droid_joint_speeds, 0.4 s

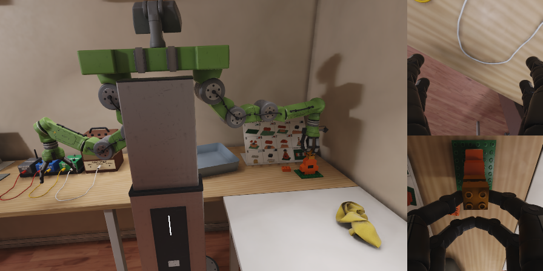R joints 77 41 39 15 138 122 -121, 208 -755 148, -1 7 -100, -100 -3 1, 24, tips 19 -19 145, 18 21 146, -18 4 140, -18 -5 140. L joints 79 -21 69 68 66 -155 108, 155 567 136, 0 0 -100, 51 -86 0, 126, tips 18 74 147, 18 -74 147, -18 -74 147, -18 74 147. Torso joints 746. Base. Camera -912 -102 673, 94 -6 -33, -8 -100 -4

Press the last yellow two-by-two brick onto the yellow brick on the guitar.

[0.00, 0.02, -0.04, 0.01, 0.02, -0.03, 0.02, 0.92, 0.000, 0.000, 0.000, 0.000, 0.000, 0.000, 0.000, 0.000, 0.000, 0.000, 0.000, 0.000, 0.00, 0.00, 0.00, 0.00, 0.00, 0.00, 0.00, 0.00, 0.000, 0.000, 0.000, 0.000, 0.000, 0.000, 0.000, 0.000, 0.000, 0.000, 0.000, 0.000, 0.000, 0.000, 0.000, 0.000]
